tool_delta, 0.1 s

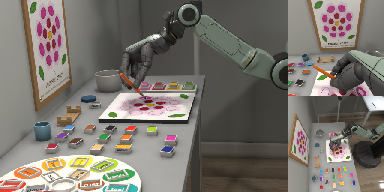R -52 337 1253, -25 80 -55, -89 5 46, 6, tips 20 43 149, 31 66 150, 8 69 150, -14 52 68. Camera 425, -2 29 96, 100 5 0

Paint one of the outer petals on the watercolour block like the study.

R503512501500500500494t504518494i497488495m499494498r500500500
